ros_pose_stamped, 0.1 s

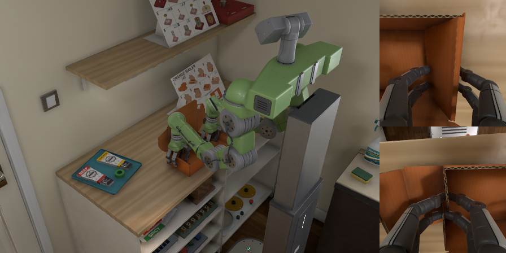R 462 -130 44, 6 0 -100, 3 100 0, 0, tips 19 2 143, 18 15 147, -18 7 140, -18 -6 139. L 491 94 42, 0 -2 -100, 5 100 -2, 49, tips 18 32 147, 18 -32 146, -18 -32 147, -18 32 147. Base. Camera -556 1216 1357, 53 -61 -58, -76 -65 0
right_pose: {position: {x: 0.4620, y: -0.1305, z: 0.0441}, orientation: {x: 0.013, y: 0.999, z: 0.001, w: 0.030}}
right_gripper: {position: 0.0000}
right_thumb: {thumb_x: 0.0194, thumb_y: 0.0017, thumb_z: 0.1431}
right_index: {index_x: 0.0184, index_y: 0.0154, index_z: 0.1465}
right_middle: {middle_x: -0.0184, middle_y: 0.0071, middle_z: 0.1397}
right_ring: {ring_x: -0.0184, ring_y: -0.0064, ring_z: 0.1389}
left_pose: {position: {x: 0.4914, y: 0.0941, z: 0.0421}, orientation: {x: 0.023, y: 1.000, z: -0.008, w: 0.000}}
left_gripper: {position: 0.0486}
left_thumb: {thumb_x: 0.0180, thumb_y: 0.0322, thumb_z: 0.1467}
left_index: {index_x: 0.0184, index_y: -0.0324, index_z: 0.1464}
left_middle: {middle_x: -0.0184, middle_y: -0.0324, middle_z: 0.1467}
left_ring: {ring_x: -0.0184, ring_y: 0.0320, ring_z: 0.1466}
base: {forward: 0.0000, left: 0.0000, turn_left: 0.000}

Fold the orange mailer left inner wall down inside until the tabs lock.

right_pose: {position: {x: 0.4614, y: -0.1306, z: 0.0370}, orientation: {x: 0.013, y: 1.000, z: -0.001, w: 0.026}}
right_thumb: {thumb_x: 0.0194, thumb_y: 0.0116, thumb_z: 0.1375}
right_index: {index_x: 0.0184, index_y: 0.0012, index_z: 0.1418}
right_middle: {middle_x: -0.0184, middle_y: -0.0047, middle_z: 0.1346}
right_ring: {ring_x: -0.0184, ring_y: 0.0054, ring_z: 0.1336}
left_pose: {position: {x: 0.4923, y: 0.0955, z: 0.0401}, orientation: {x: 0.023, y: 1.000, z: -0.005, w: 0.000}}
left_gripper: {position: 0.0440}
left_thumb: {thumb_x: 0.0180, thumb_y: 0.0272, thumb_z: 0.1467}
left_index: {index_x: 0.0184, index_y: -0.0320, index_z: 0.1469}
left_middle: {middle_x: -0.0184, middle_y: -0.0326, middle_z: 0.1473}
left_ring: {ring_x: -0.0184, ring_y: 0.0270, ring_z: 0.1466}
base: {forward: 0.0000, left: 0.0001, turn_left: 0.000}
